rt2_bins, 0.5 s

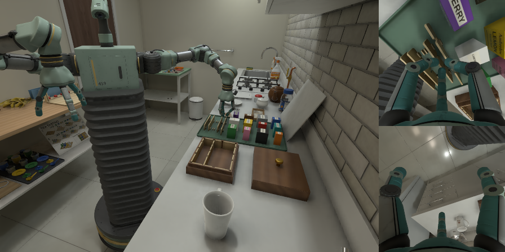R 435 -122 282, 0 0 -100, 0 100 0, 142, tips 0 -82 147, 71 41 147, -71 41 147. L 163 622 85, 0 -1 -100, 56 83 -1, 14, tips 0 15 146, 13 -8 147, -13 -7 147. Base. Camera 1149 115 533, -86 25 -44, 27 96 1

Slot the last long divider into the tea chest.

0 128 128 128 128 128 128 0 128 128 128 128 128 128 128 128 128 128 129 124 128 128 128 230 128 128 128 128 128 128 128 128 128 128 128 128
